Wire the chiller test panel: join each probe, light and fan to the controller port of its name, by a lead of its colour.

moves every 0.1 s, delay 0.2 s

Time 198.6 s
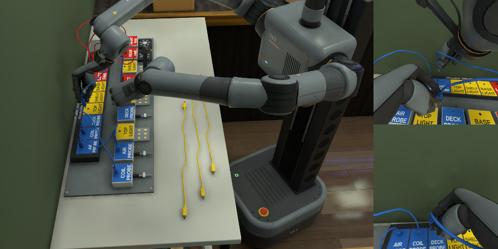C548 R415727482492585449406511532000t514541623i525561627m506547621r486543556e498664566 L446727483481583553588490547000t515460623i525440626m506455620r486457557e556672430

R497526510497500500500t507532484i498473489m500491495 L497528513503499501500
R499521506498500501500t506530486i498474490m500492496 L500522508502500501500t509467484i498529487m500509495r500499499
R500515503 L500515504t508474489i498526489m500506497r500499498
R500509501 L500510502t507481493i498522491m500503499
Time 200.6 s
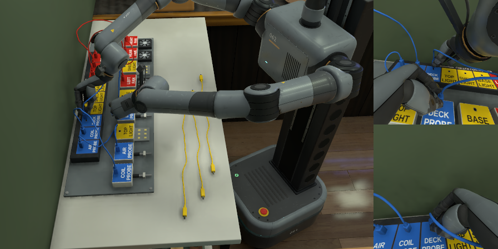C548 R413744486493582444406514532000t514540623i525560627m506547622r486543556e495672568 L442746489481580557587487547000t517463624i525441626m506455621r486457556e550684435

R500505500e500499497 Lt506471488i498524490m500505497
Rt508535481i498471488m500489493 Lt507468485i498526488m500507496
Rt508539478i497469487m500487492 Lt507464482i498529486m500508495
Rt509542475i497467485m500486491 Lt508461479i498531485m500509494
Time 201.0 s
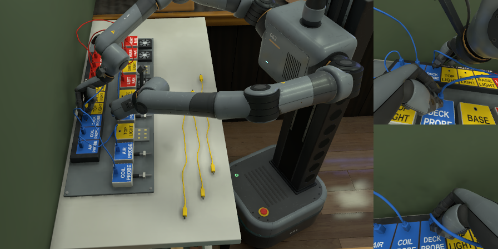C548 R413745486493582443406514532000t514540623i525560627m506547622r486543556e495672568 L443747489481580557587487547000t517462624i525441626m506456620r486457556e550684435

Lt508460477i498532484m500509493
Rt510544472i497465484m500485490 Lt509458474i497534482m500510492
R499503500t511548467i497463482m500483488 L500505500t510455471i497536480m500512491
R499504500t512548466i497463481m500482487 L502507500t510455470i497537479
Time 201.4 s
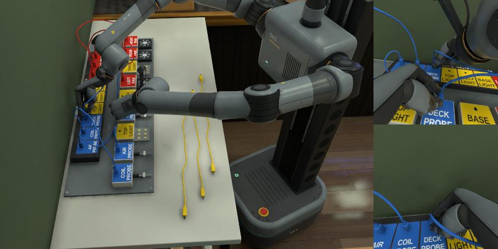C548 R413745486493582443406514532000t514541623i525560627m506546621r486543556e495672568 L443747489481580558587487547000t517461623i525440626m506458619r486457556e550684435

R499506500 L503509501500495499500m500512491
R499508500 L504512502500489498500
R500509500i497463481 L504512503500486498500t509456471
R500511500 L504514503499486498500t509457472
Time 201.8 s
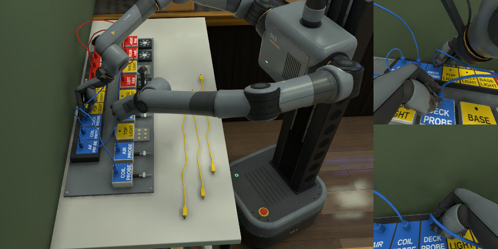C548 R413746486493582443406514532000t514541623i525559627m506546621r486543556e495672567 L443748489476579556583487554000t517460623i525439627m506458619r486457556e550681437

R499512500 L502514502499495498500
R499513500 L499513500499507499500
R499513499 L498514499499514499500
R499512500 L497514498499514498500t509454468i497535483
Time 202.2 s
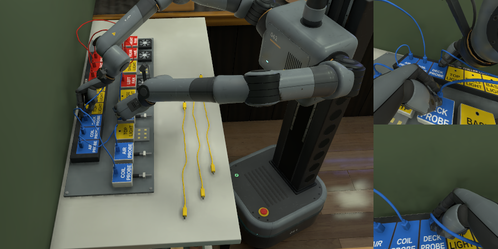C548 R413747486492582443406514532000t514541623i525560627m506546621r486543556e495673567 L444749489472579554579488559000t517459623i525439627m506458619r486457556e549677439

R499512501 L498515500499505498500
R499512500 L501515501500494498500
L502514501499487497500
R499513500 L502514501499486497500e495478522
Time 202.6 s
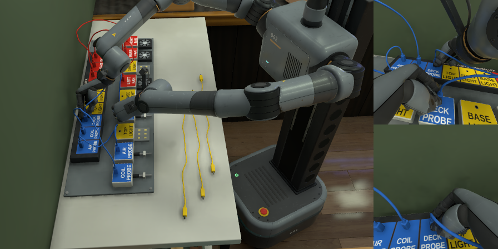C548 R413747486492582443406513532000t514541623i525560627m506546621r486543556e495673567 L444750489475579556583488554000t517458622i525438627m506458619r486457556e550681437

R499510500 L502512501499490497500
R499506501 L501508500
R499503500 L501505499
R499500500 L501502499
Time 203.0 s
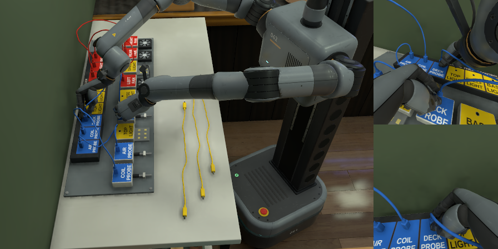C548 R413747486492582443406514532000t514541623i525560627m506546621r486543556e495673567 L444749490468579552575487565000t517457622i525437627m506458619r486457556e549674443

R499498500 L501500499
L501499499
R500497500t511547468i497463482m500483488 Li497538482m500513491
Rt510542475i497466485m500486491r500501499
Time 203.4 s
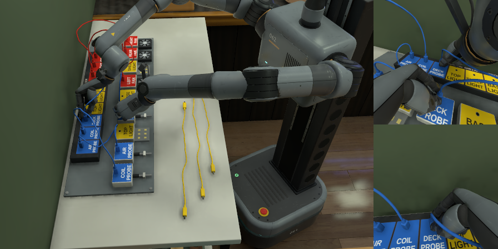C548 R413747486493582444406514532000t514541623i525560627m506546621r486543556e495673568 L444749490469580552575487565000t516457622i525437627m506458619r486457556e549673443

Rt508536480i497470487m500489493r500501498 L501500499500499500500
R500498500t507532484i498472489m500490495
Rt508537480i497469487m500488493r500499500
Rt509539478i497468486m500487492r500500501 Lt508460475i497533485m500512492
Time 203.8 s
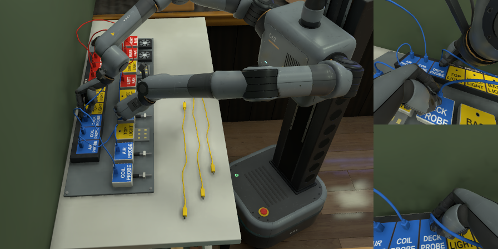C548 R413747486493582444406515532000t514540623i525560627m506546622r486543555e495673568 L444749490469580552574487565000t516458622i525437627m506458619r486457556e549673443

R500499500t507532484i498474490m500492495r500499503 Lt503481492i499515496m500505497
R500500500t504512495i499489495m500505500r500498506 Lt500501500i500499500m500499500
Rt503493500i500502498m500516503r500499507
Rt502489500i501507498m500517503r500498508 Lt499501500i500499500m500498500
